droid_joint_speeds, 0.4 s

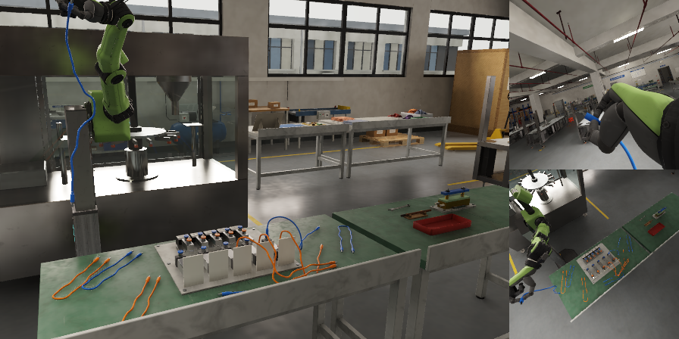R joints 28 123 26 -74 98, -141 -828 1775, -40 -82 -41, -85 17 49, 0, tips 19 37 106, 19 56 108, 6 45 62, -10 44 55. Torso joints 895. Base. Camera -202 -2118 1629, 43 87 -24, 90 -44 1

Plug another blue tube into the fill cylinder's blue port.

[0.00, 0.00, -0.02, 0.02, 0.00, 1.00, 0.000, 0.000, 0.000, 0.000, 0.000, 0.000, 0.000, 0.000, 0.000, 0.000, 0.000, 0.000, 0.000, 0.156, -0.001, -0.028]
